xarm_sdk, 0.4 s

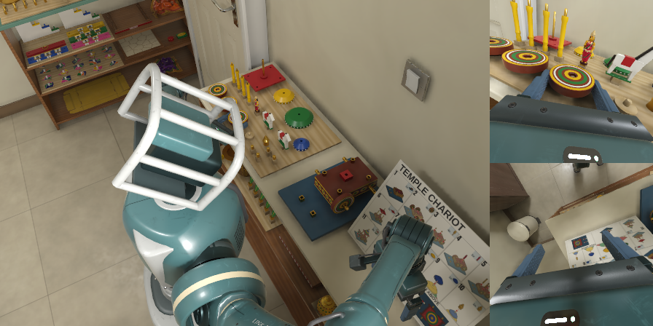R 392 -277 345, 0 0 -100, 0 100 0, 110. L 300 657 23, 86 49 -10, 50 -87 -1, 78. Base. Camera 60 -592 1238, 13 64 -76, 95 -30 -9
right.set_servo_cartesian([392.2, -276.7, 345.0, 180.0, 0.0, -180.0])
right.set_gripper_position(850)
left.set_servo_cartesian([300.3, 657.1, 22.9, -177.1, -84.0, 26.8])
left.set_gripper_position(600)
base.move(0.0, 0.0, 0.0)

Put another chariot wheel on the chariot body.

right.set_servo_cartesian([392.2, -276.7, 344.9, 180.0, 0.0, -180.0])
left.set_servo_cartesian([304.9, 650.4, 61.0, -181.1, -83.1, 31.4])
left.set_gripper_position(543)
base.move(0.0, 0.1, 0.0)
